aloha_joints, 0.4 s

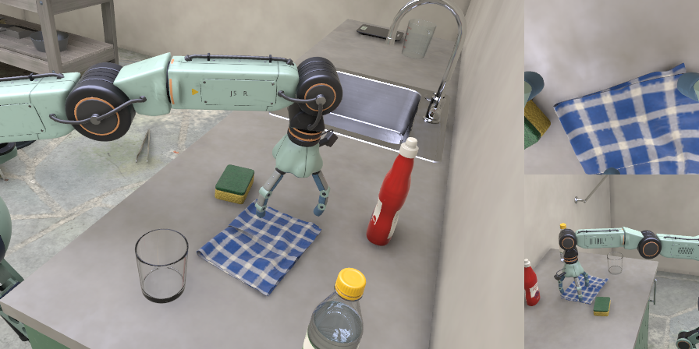R joints -25 61 16 1 97 79, 587 304 964, -9 6 -99, 58 -81 -10, 118, tips 0 -68 147, 58 33 147, -57 33 147. Torso joints 218. Camera 759 -344 1469, -28 78 -56, 91 40 11
[-0.442, 1.069, 0.271, 0.020, 1.700, 1.383, 0.83, 0.000, -0.068, 0.147, 0.058, 0.033, 0.147, -0.057, 0.033, 0.147, 0.218]

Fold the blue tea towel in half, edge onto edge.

[-0.471, 1.072, 0.271, 0.011, 1.666, 1.554, 0.83, 0.000, -0.067, 0.146, 0.058, 0.033, 0.147, -0.059, 0.034, 0.147, 0.217]
